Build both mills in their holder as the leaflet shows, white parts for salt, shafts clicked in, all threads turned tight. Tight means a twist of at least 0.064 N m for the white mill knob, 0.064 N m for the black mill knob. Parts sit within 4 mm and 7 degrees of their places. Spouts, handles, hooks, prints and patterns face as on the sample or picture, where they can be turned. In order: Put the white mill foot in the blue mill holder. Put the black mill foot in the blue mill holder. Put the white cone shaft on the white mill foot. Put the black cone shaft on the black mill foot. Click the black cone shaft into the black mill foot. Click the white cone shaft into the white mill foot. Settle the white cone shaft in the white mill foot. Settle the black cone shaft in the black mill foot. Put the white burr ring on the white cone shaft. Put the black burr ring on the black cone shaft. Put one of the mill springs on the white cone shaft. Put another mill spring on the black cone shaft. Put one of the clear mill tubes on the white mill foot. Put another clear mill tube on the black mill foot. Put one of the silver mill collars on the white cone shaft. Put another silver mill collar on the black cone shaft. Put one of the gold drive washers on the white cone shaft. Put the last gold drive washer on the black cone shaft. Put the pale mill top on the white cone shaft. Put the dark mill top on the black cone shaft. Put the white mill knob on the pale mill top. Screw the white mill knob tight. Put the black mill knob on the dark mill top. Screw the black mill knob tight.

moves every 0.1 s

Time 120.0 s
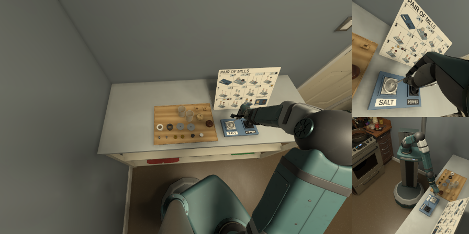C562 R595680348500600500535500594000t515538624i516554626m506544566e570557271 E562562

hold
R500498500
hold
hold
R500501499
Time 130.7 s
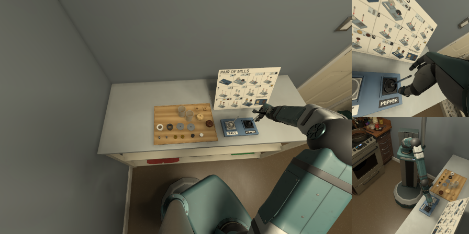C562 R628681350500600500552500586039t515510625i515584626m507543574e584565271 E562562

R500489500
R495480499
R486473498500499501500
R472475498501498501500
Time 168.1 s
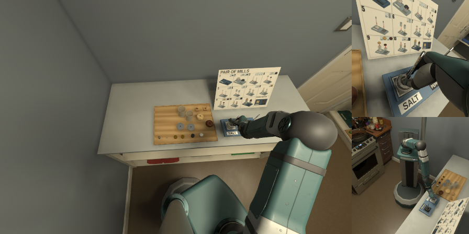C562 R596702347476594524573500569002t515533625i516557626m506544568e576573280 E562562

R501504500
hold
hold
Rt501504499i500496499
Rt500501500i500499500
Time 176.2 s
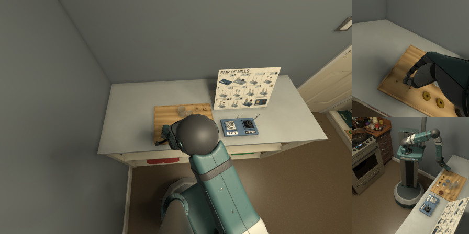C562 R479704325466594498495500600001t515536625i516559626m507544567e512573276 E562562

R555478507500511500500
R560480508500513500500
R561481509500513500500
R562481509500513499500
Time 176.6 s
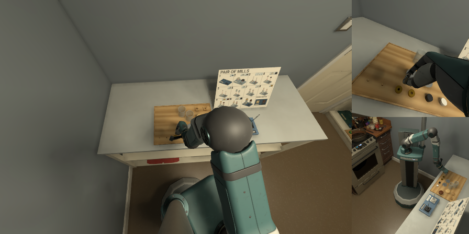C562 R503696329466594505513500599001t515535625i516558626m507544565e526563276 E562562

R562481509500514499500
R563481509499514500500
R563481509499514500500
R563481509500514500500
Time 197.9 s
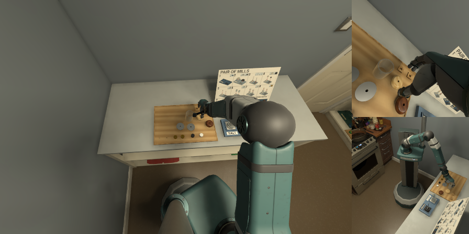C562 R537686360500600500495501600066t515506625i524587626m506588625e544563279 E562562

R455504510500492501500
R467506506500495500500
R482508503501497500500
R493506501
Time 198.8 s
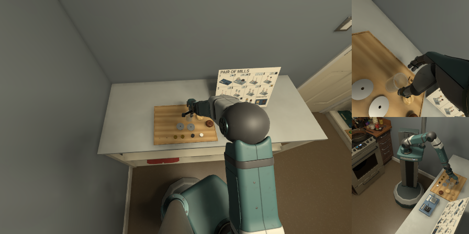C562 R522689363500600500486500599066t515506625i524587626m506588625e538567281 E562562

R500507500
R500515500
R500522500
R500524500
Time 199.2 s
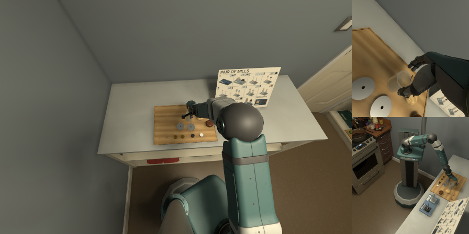C562 R522696363500600500486500599066t515506625i524587626m506588625e537571284 E562562

R500519500
R500511500500500500500
R500505499
hold
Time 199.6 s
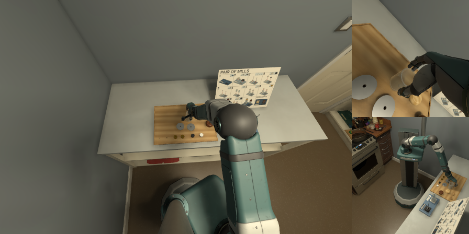C562 R522701363500600500486500599066t515506625i524587626m506588625e537575286 E562562

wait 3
Rt500503500i500496500m500495500
hold
Rt500503500m500495500
Rt500503500i500496500m500495500
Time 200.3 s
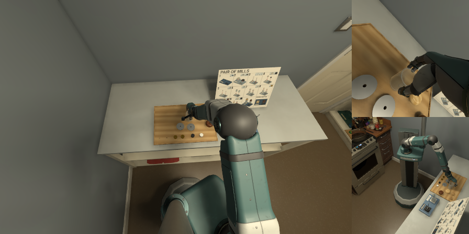C562 R522701363500600500486500599060t515508625i524584626m506583625e537575286 E562562

Rt500503500i500496500m500495500
Rt500503500i500495500m500495500
Rt500503500i500495500m500495500
Rt500499500i500494500m500499500
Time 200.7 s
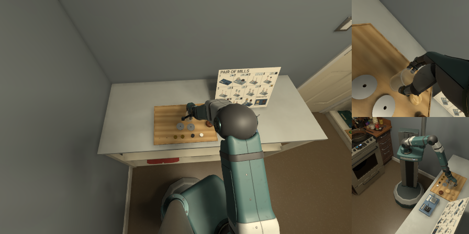C562 R522701363500600500486500599053t515511625i524579626m506578626e537575286 E562562

Ri500494500
Rt500502500i500499500m500498500
Rt501509499i499498499m500496499
Rt501515499i499496499m500494499
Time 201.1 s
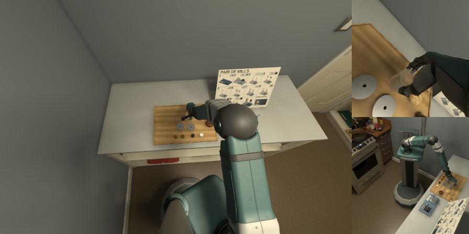C562 R522701363500600500486500599052t515510625i524576626m506577626e537575286 E562562

R500496500t501515498i499494499m500494498
R500490500t500515498i499492499m500492498
R503480500500501500500
R508470499500502500500
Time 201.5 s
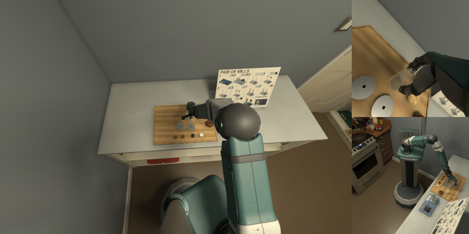C562 R523697363500600500486500599050t515512624i524576625m506577625e537572284 E562562

R518466498500504500500
R533469495500506500500
R544473494500508500500
R548475494499509500500
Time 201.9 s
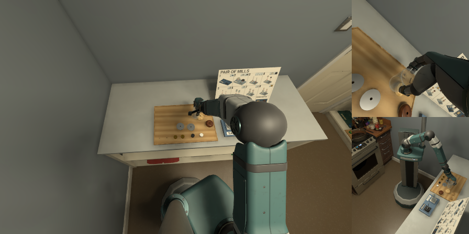C562 R535684362500600500495500600050t515512624i524576625m506577625e544562279 E562562

R548475494499509500500
R549474493500509500500
R549474493500509500500
R550475494500509500500
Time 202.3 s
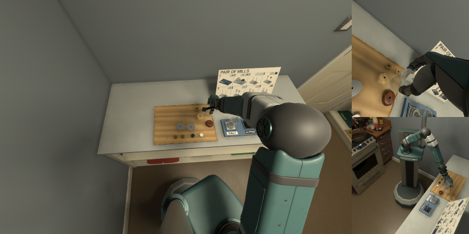C562 R554673359499600500508500600050t515512624i524576625m506577625e552554272 E562562

R550475494500509499500
R549475493500509499500
R550475493499509500500
R551476493499509500500
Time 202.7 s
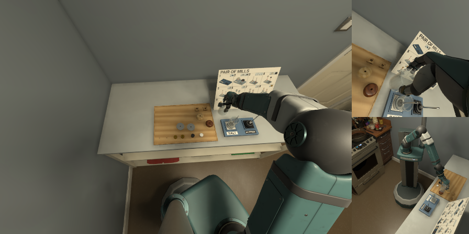C562 R575663357499600500521500598050t515512624i524576625m506577625e559549266 E562562

R552480493500509500500
R553485493500510500500
R555491492500510500500
R556496492500509499500
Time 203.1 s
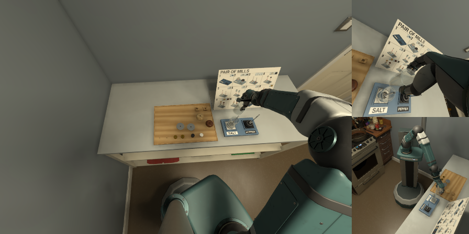C562 R596656355499600499535501594050t515512624i524576625m506577625e567548262 E562562

R556499492500509499500
R555500492500509500500
R551500492500509500500
R544500493500507500500
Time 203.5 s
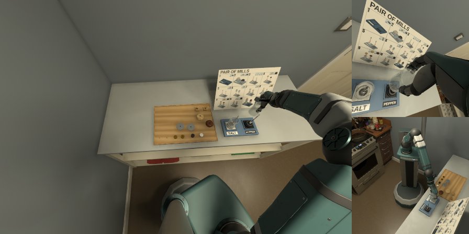C562 R618656352499600499547501588050t515512624i524576625m506577625e575551262 E562562

R532500495501505499500
R519500497501503499500
R510500498
hold
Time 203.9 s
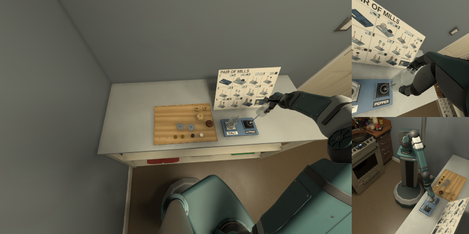C562 R627656351500600500552500586050t515512624i524576625m506577625e579553262 E562562

hold
R500499499
hold
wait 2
R500506500
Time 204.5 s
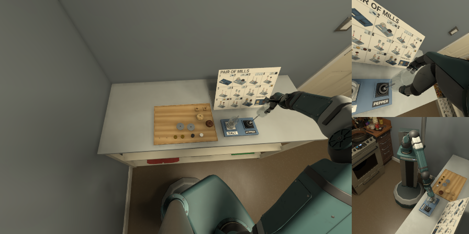C562 R628656351500600500551500586050t515512624i524576625m506577625e579553262 E562562

R500514501
R500524501
R500530500
R500532500
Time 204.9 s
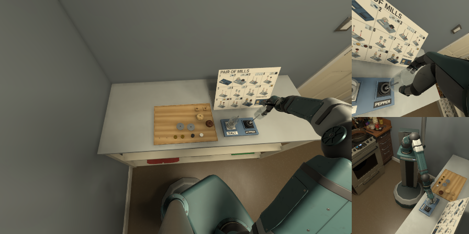C562 R628665351500600500551500586050t515512624i524576625m506577625e581557265 E562562

R500533500
R500533500
R500533499
R500532499
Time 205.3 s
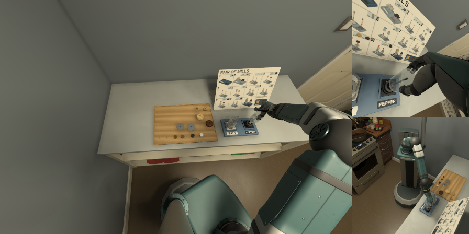C562 R628679351500600500551500586050t515512624i524576625m506577625e584565270 E562562

R500531500
R500526500
R500519500
R500512500500500500500
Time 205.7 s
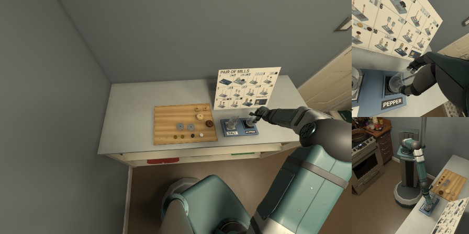C562 R628690351500600500551500586050t515512624i524576625m506577625e586572274 E562562

R500508499
hold
hold
hold
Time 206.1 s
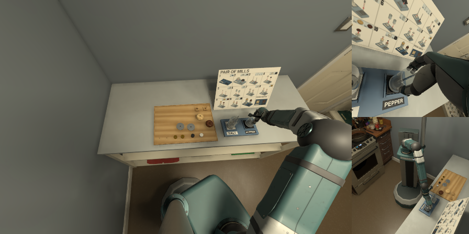C562 R628692351500600500551500586050t515512624i524576625m506577625e587573275 E562562

R500500500t501507500i500496500m500496499
Rt500499500i500499500m500499500
Rt500498500i500502500m500502500
Rt500496500i500505500m500505500
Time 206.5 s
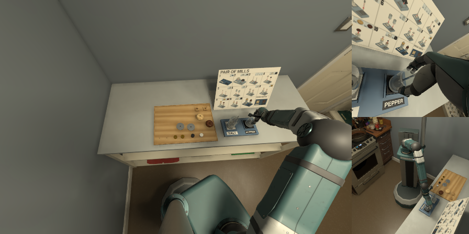C562 R628692351500600500551500586053t515509624i524577626m506578625e587573275 E562562

Rt500492500i500513500m500512500
Ri500511500m500511500
Rt500497500i500507500m500507500
Rt500501500
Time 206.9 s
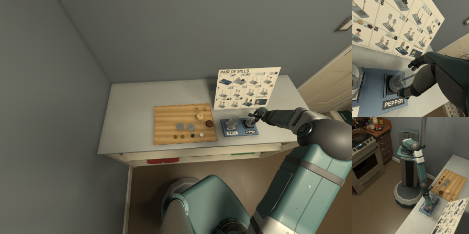C562 R628692351500600500551500586071t515503624i524589626m506589625e587573275 E562562

R500496500
R500490500
R493484499500499500500t500501500
R480480499500497500500
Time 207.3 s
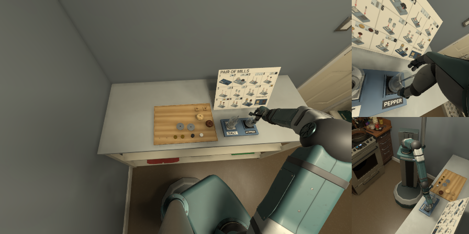C562 R626688351500600500551500586069t515505624i524589626m506589625e585570274 E562562

R466483498500495500500
R455490498500493500500
R448497498500492500500
R445499498500491501500
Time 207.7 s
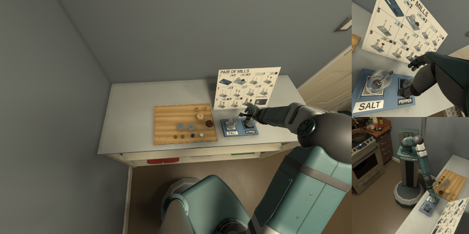C562 R607684350500600500541500591069t515505624i524589626m506589625e577562272 E562562

R445500498499491501500
R445502498499491501500
R445505498500490500500
R445509498500490500500
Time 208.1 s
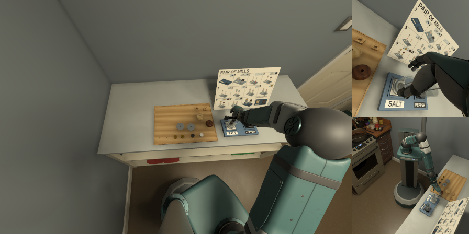C562 R584685348500600500528500596069t515505624i524589626m506589625e568559273 E562562

R445511498500490500500
R446512498500490501500
R446513498500490500500
R446513498500489500500
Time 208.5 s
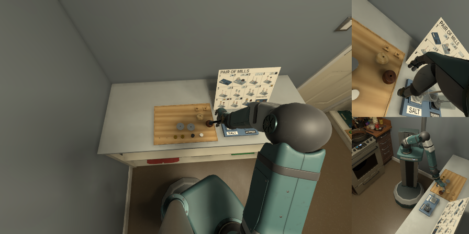C562 R563691347500600500513500599069t515505624i524589626m506589625e558560276 E562562

R445513498500489500500
R446513498500490501500
R446513498500490501500
R446513498500489500500
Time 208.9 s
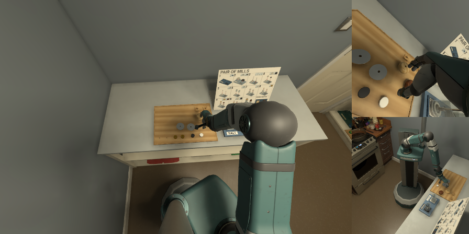C562 R541696346500600500498500600069t515505624i524589626m506589625e547563280 E562562

R450513498500489500500
R457513497500491500500
R470512498500494501500
R483511499
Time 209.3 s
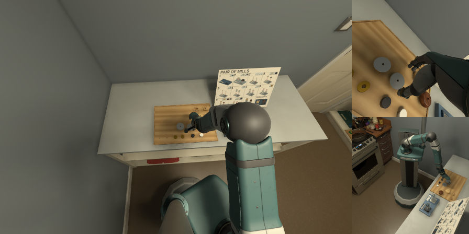C562 R526702345500600499487501599069t515505624i524589626m506589625e538567282 E562562

R493507499
R498503499
hold
R500500500
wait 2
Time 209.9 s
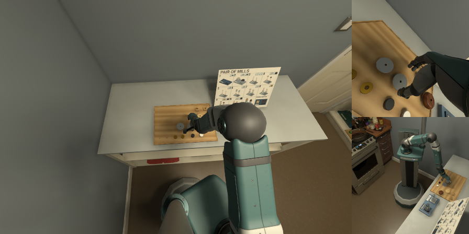C562 R525703344500600499486501599069t515505624i524589626m506589625e537569283 E562562

hold
R501507500
R501514500
R501522501
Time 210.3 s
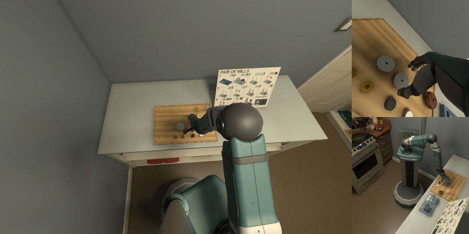C562 R525707345500600499487501599069t515505624i524589626m506589625e537571284 E562562

R501525500
R501520500
R501511500
R501504500
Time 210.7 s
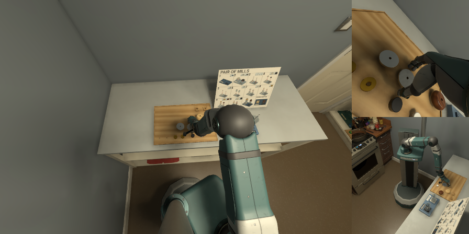C562 R525714345500600499487501599069t515505624i524589626m506589625e537578287 E562562

hold
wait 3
Rt500505500i500497500m500495500
hold
Rt500505500i500497500m500495500
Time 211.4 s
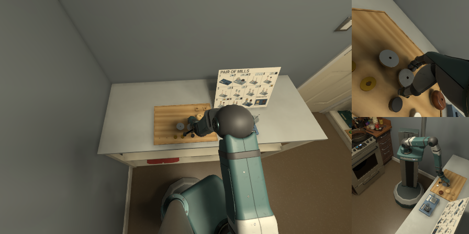C562 R525714345500600499487500599063t515508624i524587626m506585626e537578287 E562562

Rt500504500i500496500m500495500
Rt500504500m500495500
Rt500504500i500496500m500495500
Rt500504500i500496500m500495500
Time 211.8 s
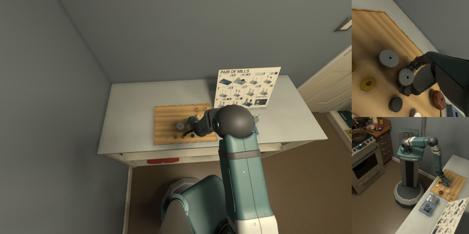C562 R525714345500600499487500599054t515512624i524583626m506580626e537578287 E562562

Rt500504500i500495500m500495500
Rt500499500i500495500m500500499
Ri500494500
Ri500494500
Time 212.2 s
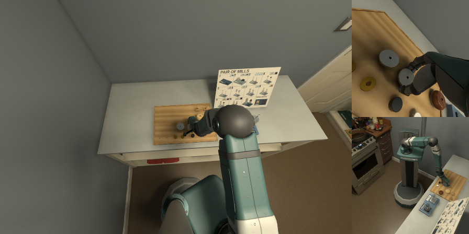C562 R525714345500600500487500599051t515512624i524578626m506579625e537578287 E562562

Rt500503500i500499500m500499500
Rt500509499i499498499m500496500
Rt501515499i499496499m500494500
R500496500t501515499i499494499m500494499
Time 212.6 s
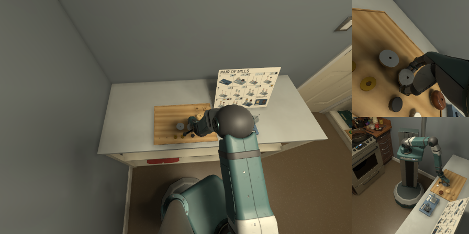C562 R525714345500600499487501599049t515513624i524577625m506578625e537578287 E562562

R501490500500500500500i499492499m500493499
R507481500500501500500t501513498i499491499
R518473500500504500500
R530469500500506500500m500493498
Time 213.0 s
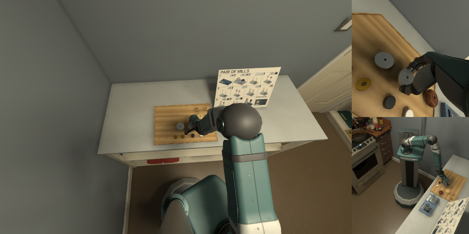C562 R529707345500600500489500599048t515514624i524576626m506577625e539572285 E562562

R539468501500508500500
R543468501500509500500
R546469501500509500500
R546469501500509500500
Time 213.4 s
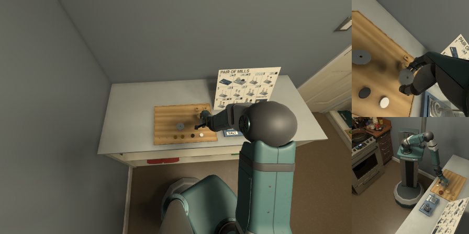C562 R545694346500600500501500600048t515514624i524576626m506576625e548562279 E562562

R546469502500509500500
R546469501500509500500
R547469501499509500500
R547468501499509500500
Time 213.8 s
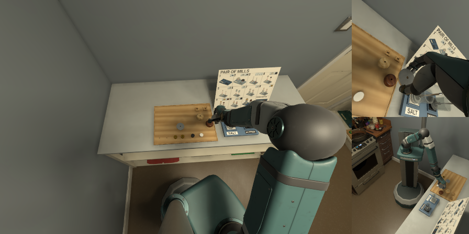C562 R564681347500600500515500599048t515514624i524576626m506576625e557554271 E562562

R547469501500509500500
R547469501501509500500
R547469501500509500500
R543471500500507500500
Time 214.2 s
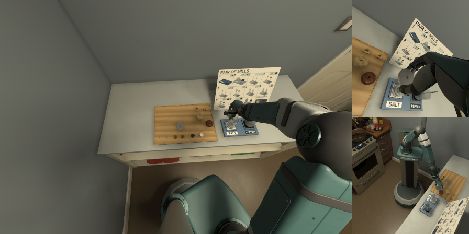C562 R583668348499600500528500596048t515514624i524576626m506576625e563548264 E562562

R537475501500506499500
R527482500500504500500
R517489500500503500500
R509495499
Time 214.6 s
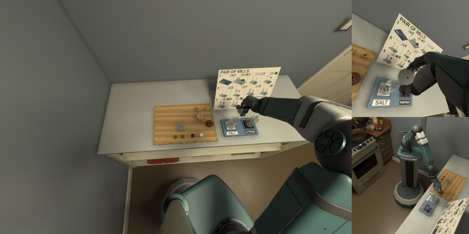C562 R594660348500600500535500594048t515514624i524576626m506576625e566546260 E562562

hold
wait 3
R500500500
hold
hold
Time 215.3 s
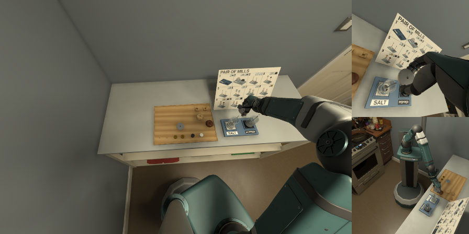C562 R595660348500600500535500594048t515514624i524576626m506576625e566546260 E562562

R500507500
R500515500
R501522500
R501526500
